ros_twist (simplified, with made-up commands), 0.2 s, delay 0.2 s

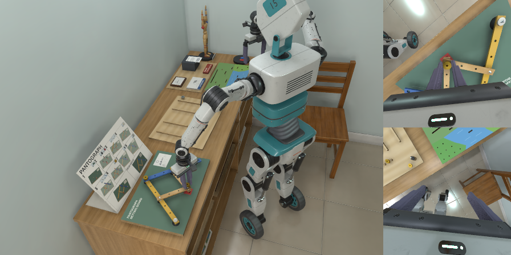R 417 -143 331, 0 0 -100, 0 -100 0, 128. L 5 630 79, 0 0 -100, -18 98 0, 25. Base. Camera -918 1071 1344, 66 -36 -66, -53 -84 -8

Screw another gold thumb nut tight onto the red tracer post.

right_twist: {linear: {x: 0.000, y: 0.000, z: 0.000}, angular: {x: 0.00, y: 0.00, z: 0.00}}
right_gripper: {position: 0.128}
left_twist: {linear: {x: 0.001, y: 0.000, z: -0.019}, angular: {x: 0.00, y: 0.00, z: 0.00}}
left_gripper: {position: 0.017}
cmd_vel: {linear: {x: 0.000, y: 0.000}, angular: {z: 0.00}}
